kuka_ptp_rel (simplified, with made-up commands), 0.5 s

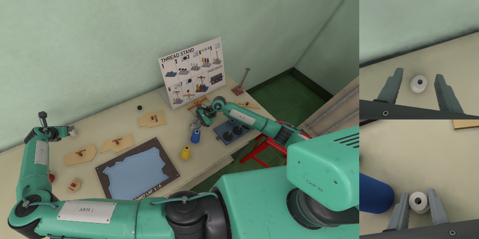R joints 49 15 -63 84 -102 71 -50, 561 90 27, -15 61 -78, 97 23 -1, 28. L joints 52 78 -70 58 -55 37 -49, 611 776 79, 67 -7 -74, -11 -99 0, 50. Torso joints 650. Base. Camera 51 298 913, 54 -13 -83, -16 -99 5

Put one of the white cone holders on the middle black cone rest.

R: PTP_REL {A1 1.64, A2 2.31, A3 1.26, A4 6.41, A5 -1.41, A6 0.84, A7 9.43}
R: GRIP(19.8)
L: PTP_REL {A1 0.00, A2 0.08, A3 -0.02, A4 0.14, A5 -0.04, A6 -0.05, A7 0.08}
